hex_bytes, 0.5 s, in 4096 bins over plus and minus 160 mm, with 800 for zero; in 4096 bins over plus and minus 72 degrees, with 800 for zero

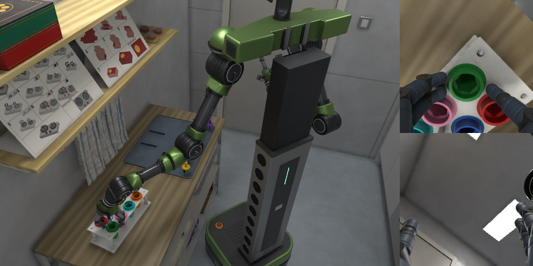R 376 770 1622, -9 -98 17, 49 -19 -85, 126, tips 0 -75 146, 12 74 147, -12 74 147. L -377 1232 871, 0 100 0, -97 0 -23, 52, tips 0 35 146, 12 -34 147, -12 -34 147. Base. Camera 2122, 1 63 78, 100 -1 0

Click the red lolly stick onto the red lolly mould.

8018028008008008000008008008008008008008008008005EA7544A676F850A8FBD08007B9809800866809800866809800800800
